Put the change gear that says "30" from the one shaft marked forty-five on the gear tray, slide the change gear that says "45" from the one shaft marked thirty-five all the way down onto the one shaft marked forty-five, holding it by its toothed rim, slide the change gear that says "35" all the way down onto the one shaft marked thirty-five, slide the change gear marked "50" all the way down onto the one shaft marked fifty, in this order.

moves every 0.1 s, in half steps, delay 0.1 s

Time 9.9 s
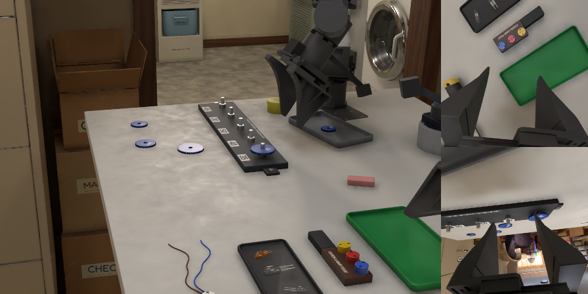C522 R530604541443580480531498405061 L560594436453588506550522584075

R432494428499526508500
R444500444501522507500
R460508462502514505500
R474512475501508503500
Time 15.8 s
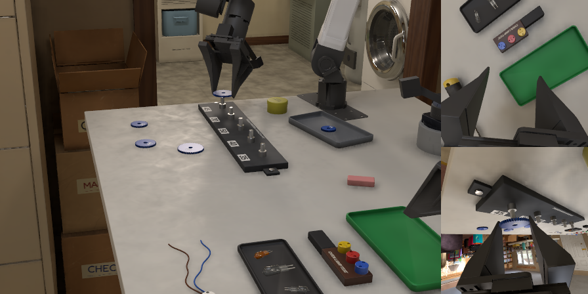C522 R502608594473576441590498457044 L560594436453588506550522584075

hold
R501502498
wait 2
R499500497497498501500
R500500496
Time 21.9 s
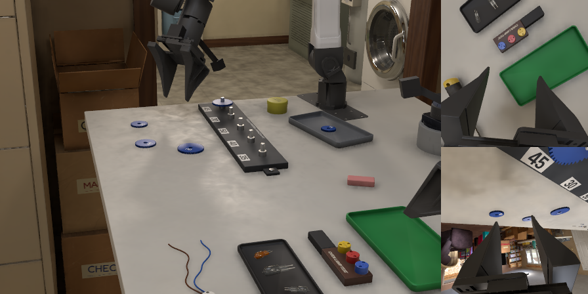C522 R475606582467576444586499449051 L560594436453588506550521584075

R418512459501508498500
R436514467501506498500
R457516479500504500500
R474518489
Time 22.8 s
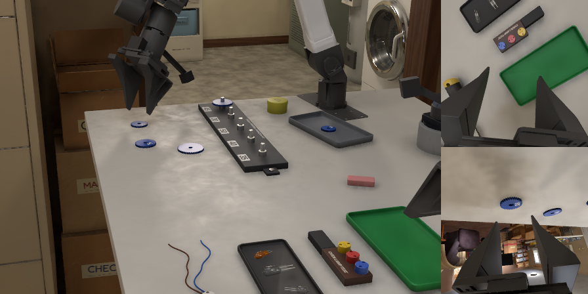C522 R458610574465576446583498444051 L560594436453588506550522584075

R497528507
R500536504
R502536505501500498500
R503530503
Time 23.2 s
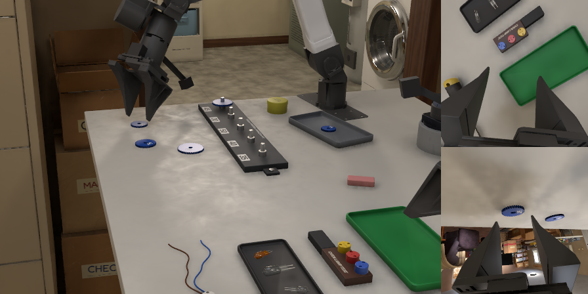C522 R458614574464576446583499444051 L560594436453588506550522584075

R501524503
R501516503
hold
hold
R501512503501502498460
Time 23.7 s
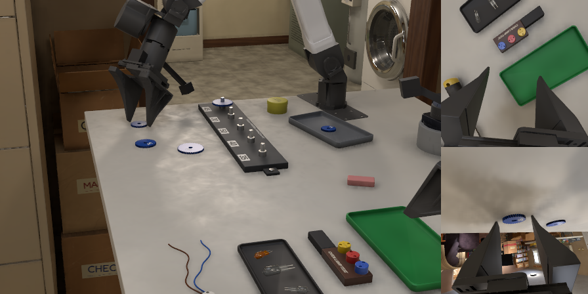C522 R458616575465576446583498444051 L560594436453588506550522584075

R501512503501502498460
R500512504503502499460
R501512503502500501466
hold
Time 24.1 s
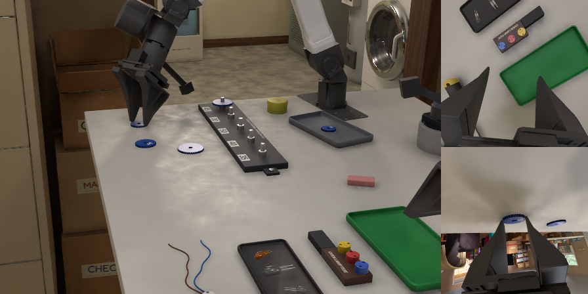C522 R458616574464576446583499444034 L560594436453588506550522584075

hold
R505502504502500496500
R503482503501500498500
R502462501
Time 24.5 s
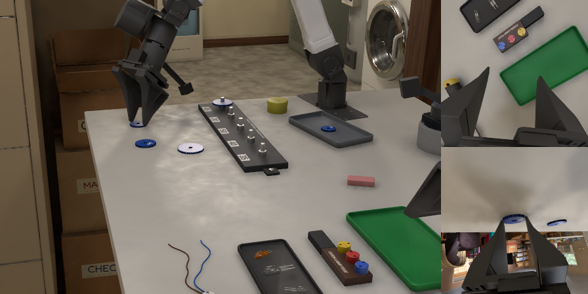C522 R458616575465576446583498444034 L560594436453588506550522584075

R499448497
R495446498
R496456500
R496472498
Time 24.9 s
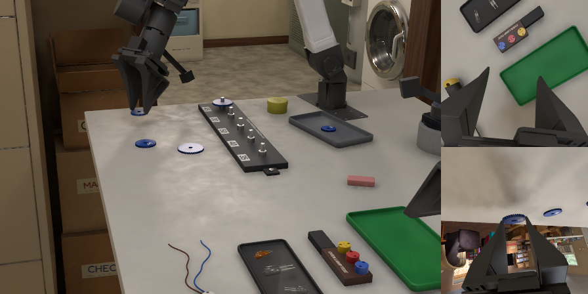C522 R458608574465576446583498444034 L560594436453588506550522584075

R499484497
hold
hold
hold
R515498487500498500500
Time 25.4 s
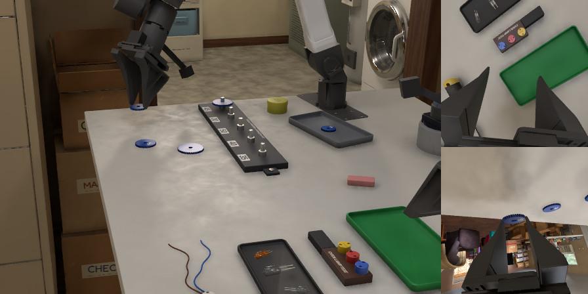C522 R458607574465576446583498444034 L560594436453588506550522584075

R535500472500496500500
R563496454500492500500
R580490439499488502500
R588486430499486502500
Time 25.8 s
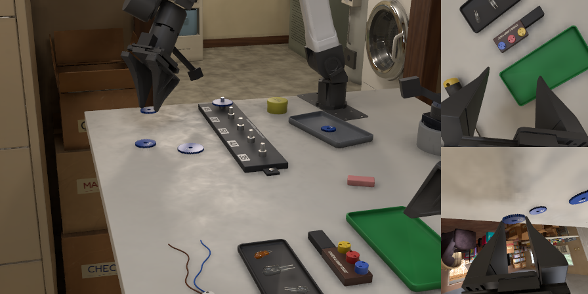C522 R468606566468576444586498448034 L560594436453588506550521584075

R589486428500486500500
R590490431500488500500
R592492432500488500500
R593494430500486500500
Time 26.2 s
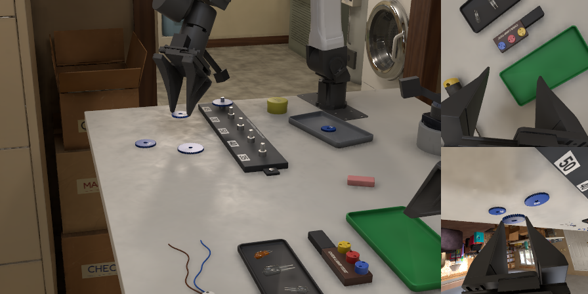C522 R486604552473576441590498457034 L560594436453588506550522584075

R591492429500486500500
R590490431500486500500
R588490432500486500500
R585492433500486500500
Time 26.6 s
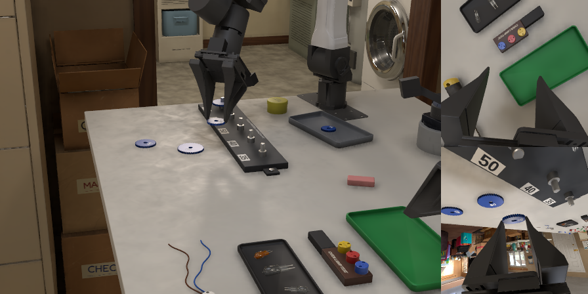C522 R503603539480576438594497466034 L560594436453588506550522584075

R583498437500488500500
R576504444500490500500
R562512455500492500500
R542516471500494500500
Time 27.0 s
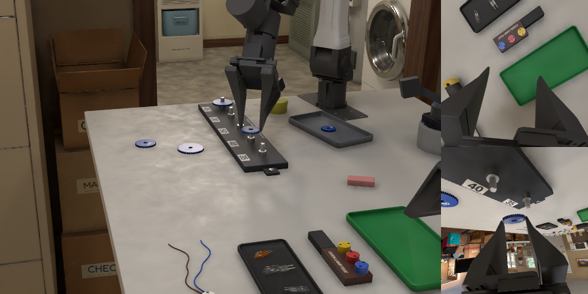C522 R516603529484576437596497472034 L560594436453588506550522584075

R524520485
R513516495
hold
hold
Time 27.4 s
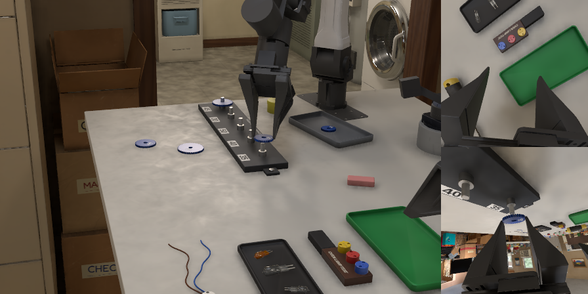C522 R520605526486576437597497474034 L560594436453588506550522584075

hold
R497508501502500501500
R495512502
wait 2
R497504501501500503500
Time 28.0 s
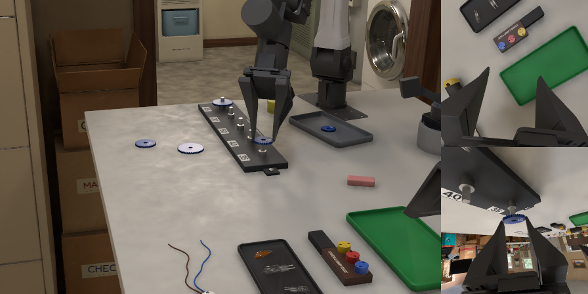C522 R520606526486576437597497474034 L560594436453588506550522584075

R497504501
hold
R497504501500500500500
R499506502
R501510503
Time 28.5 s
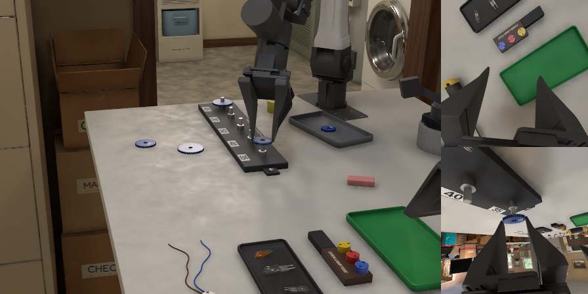C522 R519607526485576437597498474034 L560594436453588506550522584075

R501512503
R502510501
R502512505
R504516511
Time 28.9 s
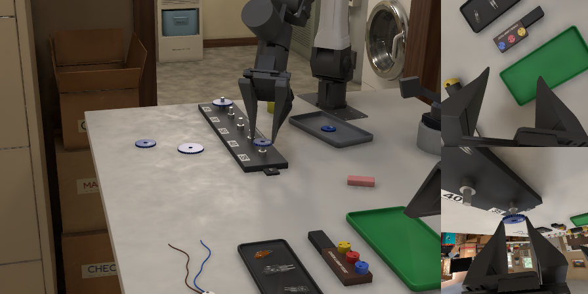C522 R520607526485576436597498474034 L560594436453588506550522584075

R505520509
R503524508
R500526504
R501526503
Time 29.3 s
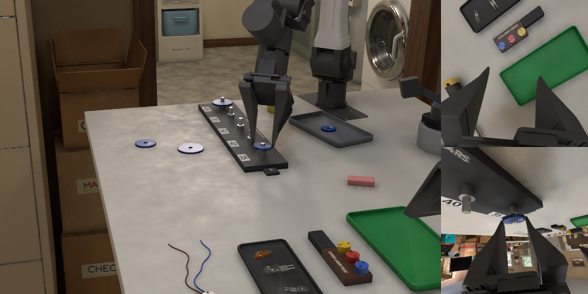C522 R520610526485575436597498475034 L560594436453588506550522584075

R498518504
hold
hold
R501514503503500499515
hold
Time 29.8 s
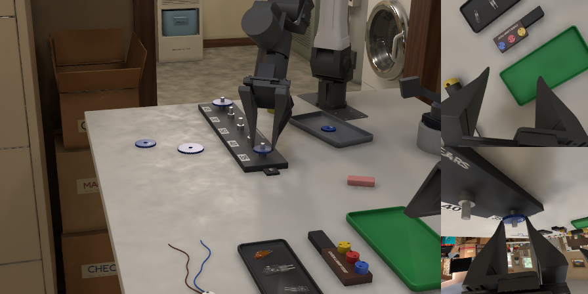C522 R520611526485576436597498475038 L560594436453588506550522584075

R498514504
hold
hold
hold
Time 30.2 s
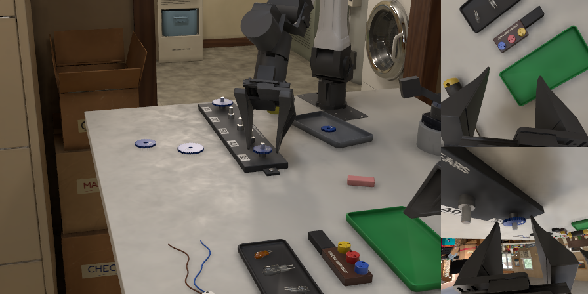C522 R520612526485576437597498474049 L560594436453588506550522584075

R496482500500500500500
R488458501497498501500
R463448510497492501500
R434454525497486501517
R408470538497482501500
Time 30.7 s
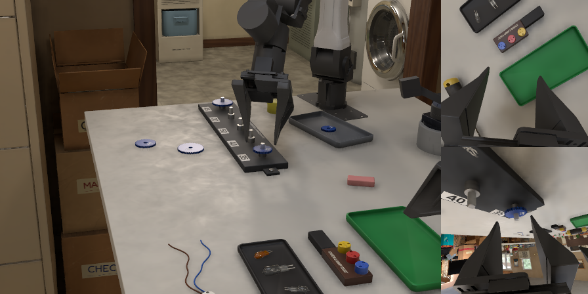C522 R517607527487576437597497476049 L560594436453588506550522584075

R401490545498480499500
R402504548500478500500
R405512550501480498500
R418514540500482500500
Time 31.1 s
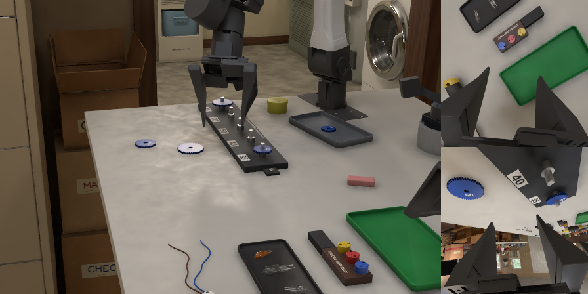C522 R499604535494576435599498489066 L560594436453588506550521584075

R436518530498486499500
R462524520
R485526509
R497518503
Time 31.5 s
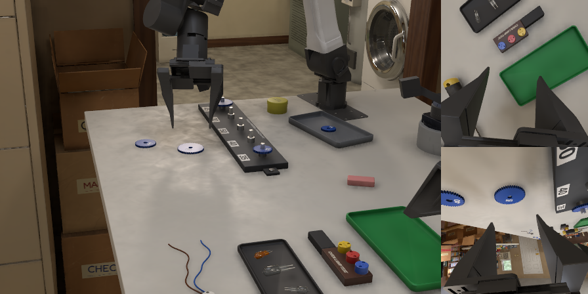C522 R486608541500575434600498498066 L560594436453588506550522584075

hold
hold
R503506499501498498500
hold
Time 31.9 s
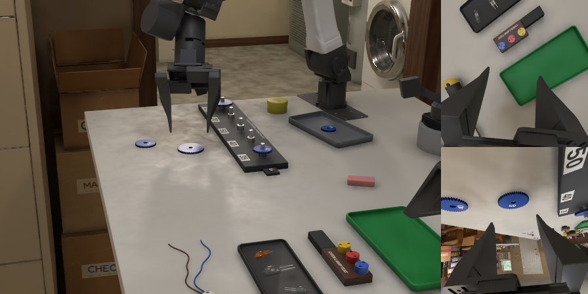C522 R486609541500575434600498498066 L560594436453588506550522584075

hold
R502516496
R505530494503500499500
R506538496
